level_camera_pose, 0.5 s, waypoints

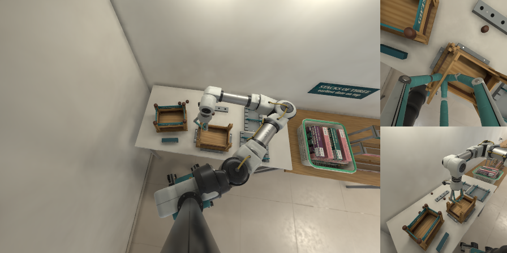R 81 917 381, -2 100 1, 99 2 -15, 1, tips 0 -9 199, 3 4 199, -5 4 198. Base. Camera 1133, 0 92 38, 100 0 0
R520729345498600501599502485001t500500500i500500500m500500500 B500500500

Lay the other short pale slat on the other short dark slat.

R519747345498600502599502486014t500517494i482487490m518488492
